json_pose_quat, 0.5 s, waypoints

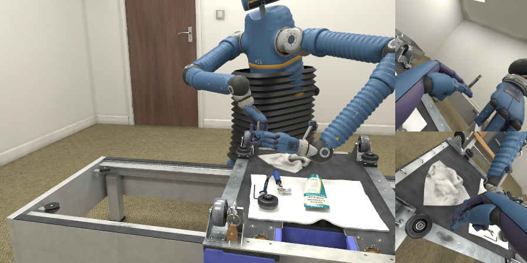R 551 459 108, 11 -17 -98, -58 79 -20, 8, tips 15 28 144, 24 50 142, 6 54 142, -8 33 66. L 598 556 168, 33 -94 10, -91 -34 -24, 0, tips 17 -31 144, 16 -52 143, 7 -37 66, -10 -36 57. Camera 1417 1496 517, -49 -83 -27, -86 51 -2
{"right": {"position": [0.551, 0.459, 0.108], "rotation": [0.026, -0.308, 0.946, -0.099], "gripper": 0.008, "thumb": [0.015, 0.028, 0.144], "index": [0.024, 0.050, 0.142], "middle": [0.006, 0.054, 0.142], "ring": [-0.008, 0.033, 0.066]}, "left": {"position": [0.598, 0.556, 0.168], "rotation": [0.351, 0.496, -0.453, 0.652], "gripper": 0.000, "thumb": [0.017, -0.031, 0.144], "index": [0.016, -0.052, 0.143], "middle": [0.007, -0.037, 0.066], "ring": [-0.010, -0.036, 0.057]}}

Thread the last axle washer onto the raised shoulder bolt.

{"right": {"position": [0.549, 0.461, 0.179], "rotation": [0.003, -0.149, 0.989, -0.020], "gripper": 0.005, "thumb": [0.015, 0.031, 0.144], "index": [0.024, 0.049, 0.141], "middle": [0.006, 0.053, 0.142]}, "left": {"thumb": [0.018, -0.054, 0.141], "index": [0.019, -0.029, 0.131], "middle": [0.007, -0.036, 0.066]}}
